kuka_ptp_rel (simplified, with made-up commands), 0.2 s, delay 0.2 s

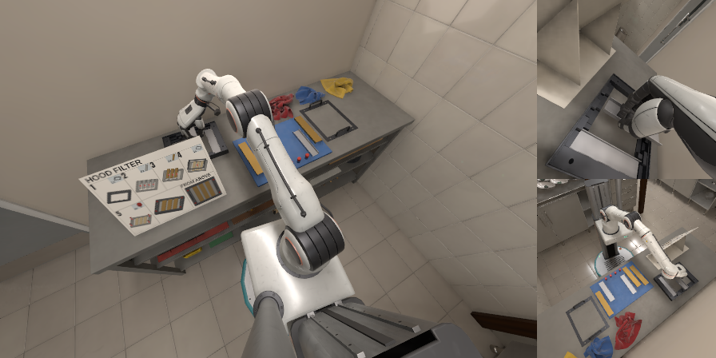R joints -12 60 54 -115 -79 98, 737 287 938, 5 3 -100, -13 99 2, 0, tips 22 58 176, 34 75 178, 10 76 177, -14 61 80, -31 59 72. Torso joints 591. Base. Camera 7 137 1640, 47 -15 -87, -31 -95 0

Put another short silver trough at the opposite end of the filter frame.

PTP_REL {A1 -2.96, A2 1.25, A3 -0.88, A4 -0.52, A5 2.96, A6 0.91}
